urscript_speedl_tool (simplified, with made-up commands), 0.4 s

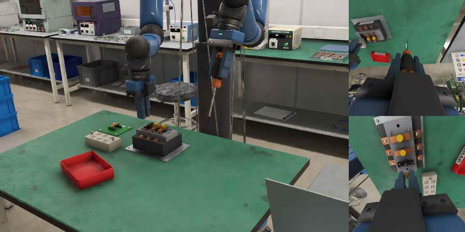R -127 446 1182, 0 100 0, -59 0 -81, 13. L 112 288 1069, -27 93 -26, 59 -6 -80, 31. Base. Camera 560, -2 36 93, 100 5 0

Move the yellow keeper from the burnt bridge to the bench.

right: speedl(in_tool([-0.155, -0.014, 0.148, -0.01, 0.01, 0.00]), a=5)
right: rq_move(255)
left: speedl(in_tool([0.000, 0.000, 0.000, 0.00, 0.00, 0.00]), a=5)
left: rq_move(254)
set_base([0.000, 0.000, 0.000])
